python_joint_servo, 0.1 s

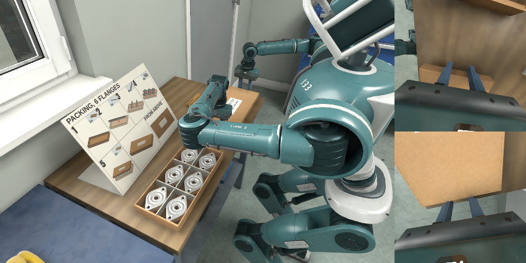R joints 61 76 -70 102 81 -84 -64, 414 -415 32, 0 -1 -100, 100 0 0, 36. L joints 78 6 -90 89 79 -89 -7, 412 -50 32, 0 1 -100, 100 0 0, 36. Torso joints 256. Base. Camera 108 710 679, 36 -69 -63, -89 -46 0
right.servo_j([1.070, 1.320, -1.222, 1.782, 1.417, -1.463, -1.121])
right.gripper.move(0.036)
left.servo_j([1.367, 0.110, -1.574, 1.546, 1.371, -1.549, -0.127])
left.gripper.move(0.036)
torso.move(0.256)
base.move(0.000, 0.000, 0.000)

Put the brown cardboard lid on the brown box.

right.servo_j([1.095, 1.327, -1.199, 1.798, 1.445, -1.502, -1.115])
left.servo_j([1.391, 0.107, -1.546, 1.557, 1.397, -1.572, -0.123])
